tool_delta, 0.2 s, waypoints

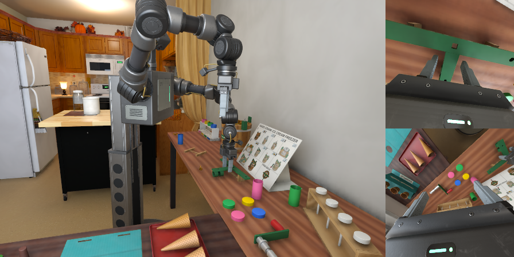R 115 107 774, 0 100 0, 21 0 98, 110. L 204 473 1135, 0 100 0, 32 0 -95, 56. Base. Camera 519, 1 22 98, 100 -3 0

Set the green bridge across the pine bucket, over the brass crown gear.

R500500500500500500500 L499500505500500502500 B500500500
